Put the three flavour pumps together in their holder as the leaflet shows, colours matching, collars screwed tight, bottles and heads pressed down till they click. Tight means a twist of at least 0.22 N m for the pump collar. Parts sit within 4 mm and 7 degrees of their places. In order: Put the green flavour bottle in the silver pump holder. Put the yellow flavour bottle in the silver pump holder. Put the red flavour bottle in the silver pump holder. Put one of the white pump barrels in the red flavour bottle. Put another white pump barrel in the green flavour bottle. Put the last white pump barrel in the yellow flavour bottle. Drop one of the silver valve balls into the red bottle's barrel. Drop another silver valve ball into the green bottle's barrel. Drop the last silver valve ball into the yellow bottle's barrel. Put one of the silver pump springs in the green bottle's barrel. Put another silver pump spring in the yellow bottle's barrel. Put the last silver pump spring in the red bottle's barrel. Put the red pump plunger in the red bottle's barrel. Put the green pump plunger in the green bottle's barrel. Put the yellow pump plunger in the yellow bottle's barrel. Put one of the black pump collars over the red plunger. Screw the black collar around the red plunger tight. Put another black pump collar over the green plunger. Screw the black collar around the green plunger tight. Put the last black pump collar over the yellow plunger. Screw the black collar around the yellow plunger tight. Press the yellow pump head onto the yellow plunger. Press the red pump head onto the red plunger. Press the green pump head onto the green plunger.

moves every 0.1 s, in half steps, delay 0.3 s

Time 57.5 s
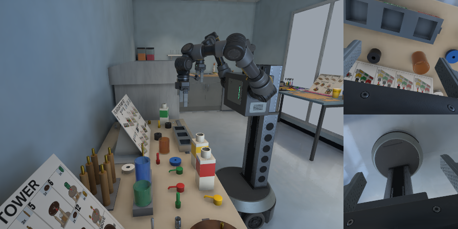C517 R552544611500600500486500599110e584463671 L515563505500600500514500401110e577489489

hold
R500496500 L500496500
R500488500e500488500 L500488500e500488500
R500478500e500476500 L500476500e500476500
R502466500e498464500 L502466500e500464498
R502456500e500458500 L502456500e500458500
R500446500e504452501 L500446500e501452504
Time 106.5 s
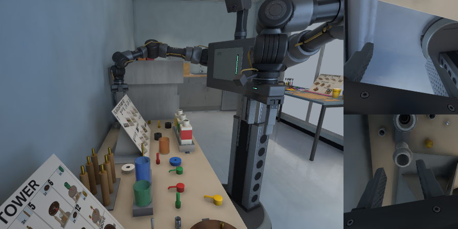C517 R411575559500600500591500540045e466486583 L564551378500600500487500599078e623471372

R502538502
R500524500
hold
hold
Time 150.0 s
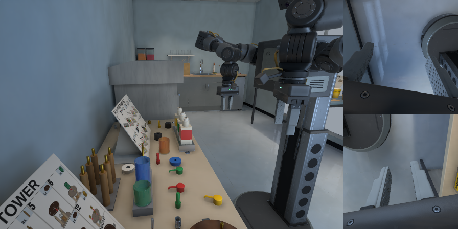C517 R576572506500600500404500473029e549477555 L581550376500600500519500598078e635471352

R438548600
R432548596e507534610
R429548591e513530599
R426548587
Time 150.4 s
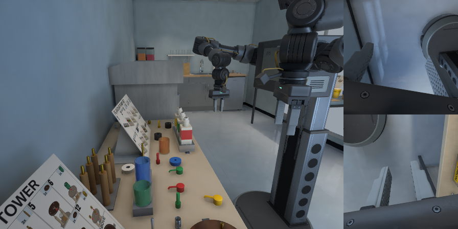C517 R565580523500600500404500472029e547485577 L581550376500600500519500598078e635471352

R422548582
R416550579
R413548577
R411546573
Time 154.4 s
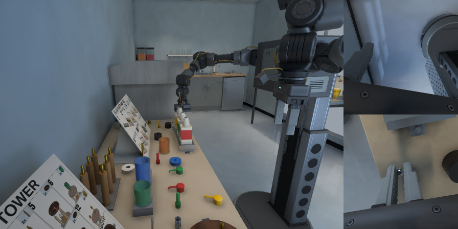C517 R519605562499600500402499483010e552499601 L581550376500600500519500598078e635470352

R540448397
R534456384
R527462377500502498500
R517462375
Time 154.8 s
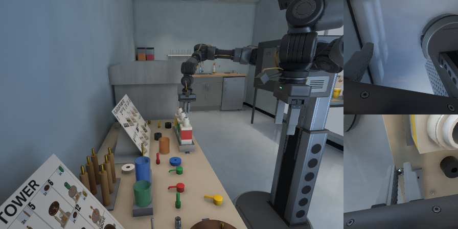C517 R526587548499600500402499483010e550489594 L581550376500600500519500598078e635471352

R503464377e491478390
R491464378e498476385
R477462376e505482378
R468466383498502500500e513488379
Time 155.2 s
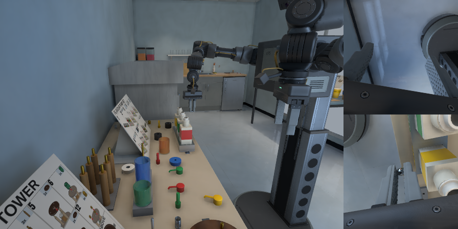C517 R531580522500600500401500484010e547485573 L581550376500600500519500598078e635471352

R456472391
R454478409
R463484432500500502500
R475492460
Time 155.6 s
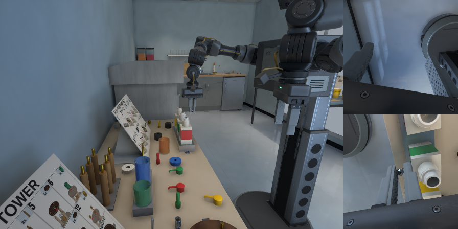C517 R526572497501600500401501484010e549483548 L581550376500600500519500598078e635471352

R488496482
hold
R498500502
hold
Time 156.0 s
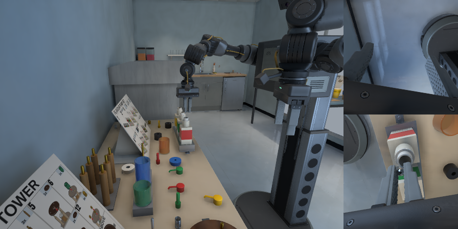C517 R519569485500600500401500485010e553483533 L581550376500600500519500598078e635471352

hold
R499508504
R499516506
R497526508
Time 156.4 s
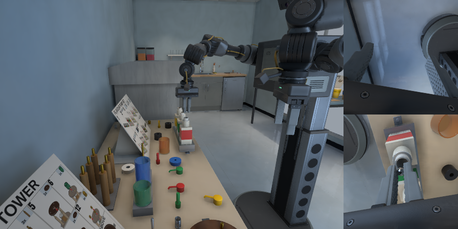C517 R519569484500600500401500484010e553483533 L581550376500600500519500598078e635471352

R497530508
R497526506
R500518502500500500515
R500508500
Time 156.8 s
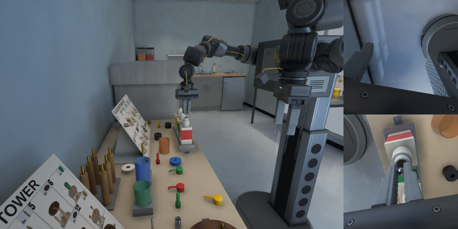C517 R518573485500600500401500484010e552487534 L581550376500600500519500598078e635471352

hold
hold
hold
R500500500
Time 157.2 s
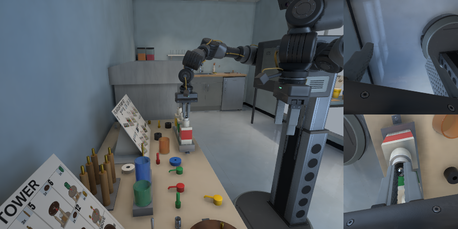C517 R518577486500600500401500484017e552488534 L581550376500600500519500598078e635471352

R500498500
R500484502
R499472508500498500504
R496476528500488500500
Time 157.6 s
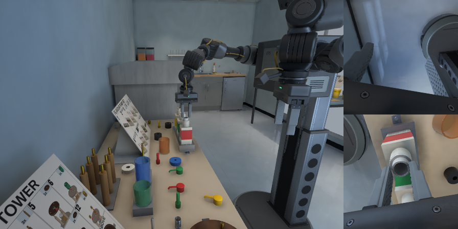C517 R518577486500600500401500484025e552488534 L581550376500600500519500598078e635471352

R493488553500478500500
R486496587500466500500
R483498609500458500500e482472599
R482500619500452500500e488470601
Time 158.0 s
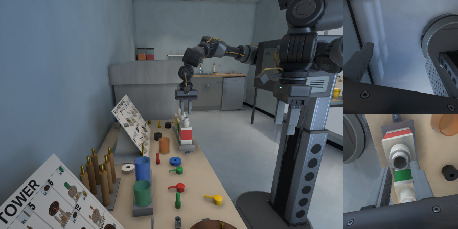C517 R518573489500600500402500479029e551484540 L581550376500600500519500598078e635471352

R484500619500452500500
R482498617500452500500
R482498617500452500500
R480500616500452500500
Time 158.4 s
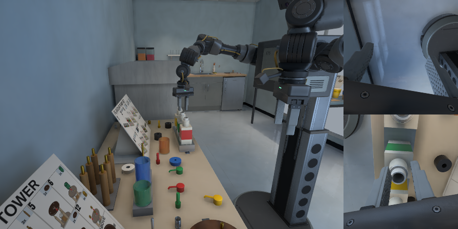C517 R514572511499600500413499451029e548479561 L581550376500600500519500598078e635471352

R482504617500452500500e509498584
R482514617502452500500e508518586
R483528613502454500500e508528578
R483550607500458498500e507544570
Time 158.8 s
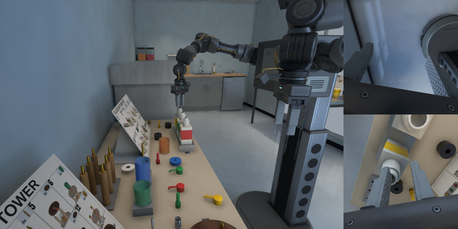C517 R510572535500600499435499424029e549477579 L581550376500600500519500598078e635471352

R484566599500460500500e506554559
R485576595500460500500e507564553
R483578593500462500500e506562541
R485580593500462500500e506566541
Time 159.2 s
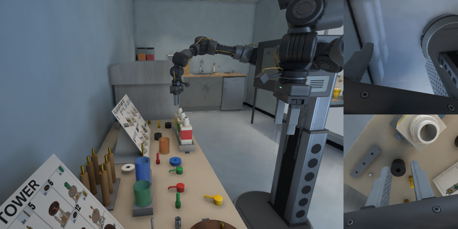C517 R507580558500600500462500408029e550485594 L581550376500600500519500598078e635471352

R486580591502462502500e508562531
R488576585502464502500e509562525
R489568577500468502500
R490546555500476502500
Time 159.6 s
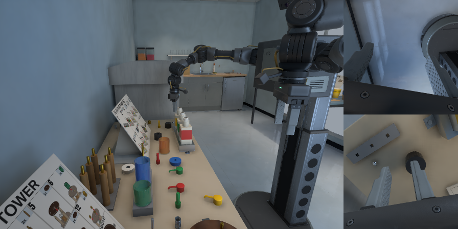C517 R503596577501600499489499401029e552498602 L581550376500600500519500598078e635470352

R495530538500486500500
R496512516500494500500
hold
R500500498
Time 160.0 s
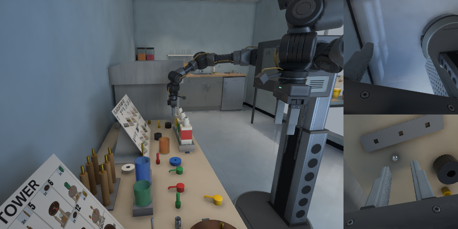C517 R501608591500600500509500400029e553507604 L581550376500600500519500598078e635471352

hold
R500502500
R500514500
R500528500
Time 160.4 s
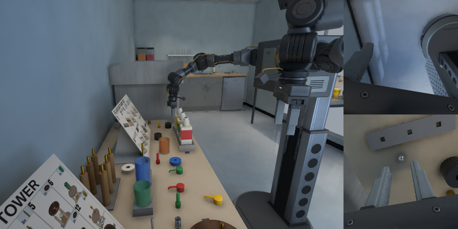C517 R501610592500600500511500401029e553507604 L581550376500600500519500598078e635471352

R500546498
R498554498502500502500
R498548500
R500530502
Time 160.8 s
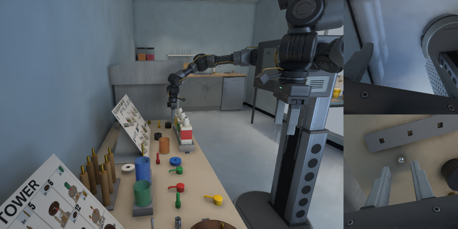C517 R501613592500600500510500401029e553511602 L581550376500600500519500598078e635471352

R500514500
hold
hold
hold
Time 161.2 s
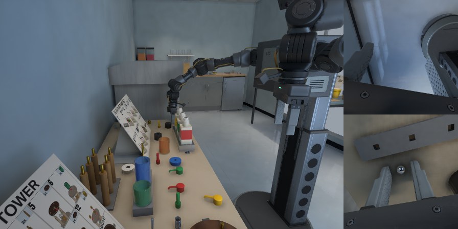C517 R501622592500600500510500401029e552517599 L581550376500600500519500598078e635471352

R500500500500500500479
hold
hold
hold
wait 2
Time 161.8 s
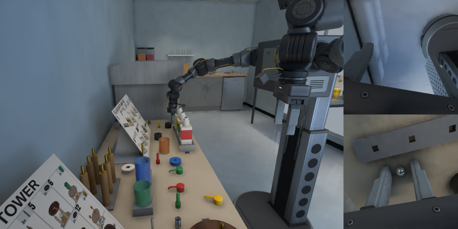C517 R501622592499600500510500401023e552517599 L581550376500600500519500598078e635471352

R500490500
R500472498500500500497
R502454486
R507440465
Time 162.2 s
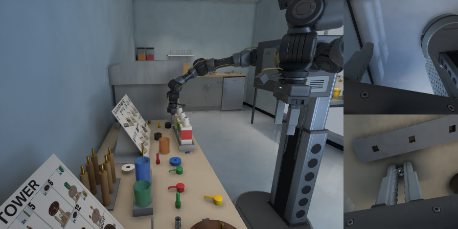C517 R501622592499600500510500401011e552516599 L581550376500600500519500598078e635471352

R512428443
R516418428
R517412418
R518410416
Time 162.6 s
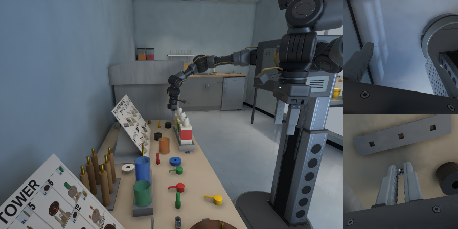C517 R502610586499600500510500401010e552507602 L581550376500600500519500598078e635471352

R518408416500502498500
R516410415
R516412411
R519418408
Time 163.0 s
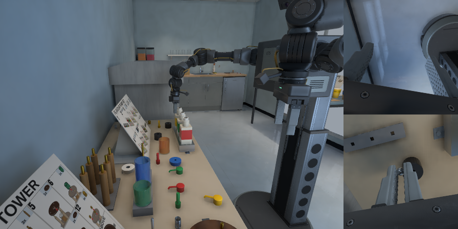C517 R506592569499600501510501401010e551495600 L581550376500600500519500598078e635471352

R520432400e490446438
R521454390498502498500e488456424
R524472382
R525484378500502500500
